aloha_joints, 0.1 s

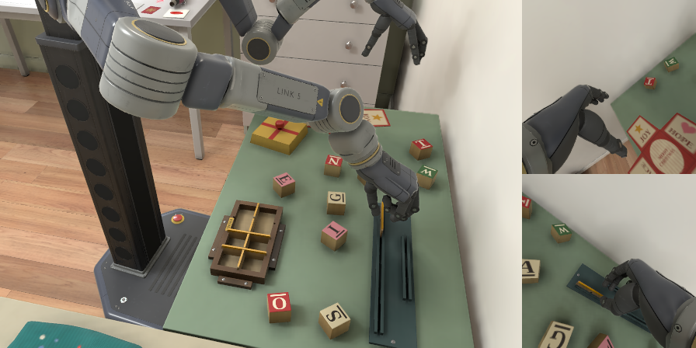R joints 35 85 -116 76 56 -38 59, 616 -177 54, 0 0 -100, 99 10 0, 17, tips 15 31 124, 24 62 125, 6 62 125, -10 41 66, -22 39 59. L joints 5 36 -2 97 3 -96 -2, 561 220 172, 0 0 -100, -100 0 0, 96, tips 15 12 123, 21 -106 124, 4 -106 125, -13 -107 122, -28 -104 102. Torso joints 594. Base. Camera 589 -789 626, -25 72 -65, 95 32 -1
[0.091, 0.633, -0.031, 1.695, 0.054, -1.681, -0.036, 1.00, 0.015, 0.012, 0.123, 0.021, -0.106, 0.124, 0.004, -0.106, 0.125, -0.013, -0.107, 0.122, -0.028, -0.104, 0.102, 0.612, 1.486, -2.025, 1.327, 0.981, -0.656, 1.032, 0.17, 0.015, 0.031, 0.124, 0.024, 0.062, 0.125, 0.006, 0.062, 0.125, -0.010, 0.041, 0.066, -0.022, 0.039, 0.059, 0.594, 0.000, 0.000, 0.000]

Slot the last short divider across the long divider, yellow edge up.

[0.090, 0.633, -0.031, 1.694, 0.054, -1.681, -0.036, 1.00, 0.015, 0.012, 0.123, 0.021, -0.106, 0.124, 0.004, -0.106, 0.125, -0.013, -0.107, 0.122, -0.028, -0.104, 0.102, 0.613, 1.471, -2.028, 1.321, 0.965, -0.651, 1.039, 0.18, 0.015, 0.031, 0.124, 0.024, 0.062, 0.125, 0.006, 0.063, 0.125, -0.010, 0.041, 0.066, -0.021, 0.039, 0.059, 0.594, 0.000, 0.000, 0.000]
